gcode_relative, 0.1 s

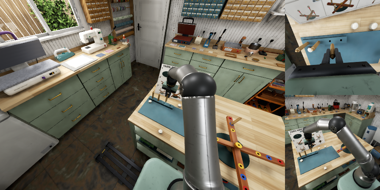R 578 278 141, 0 0 -100, -3 -100 0, 15. Base. Camera 2 190 727, 59 34 -73, 50 -87 0

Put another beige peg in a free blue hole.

G91 G1 X-8.3 Y-19.3 Z6.3 A0.0 B0.0 C0.0 S0.1
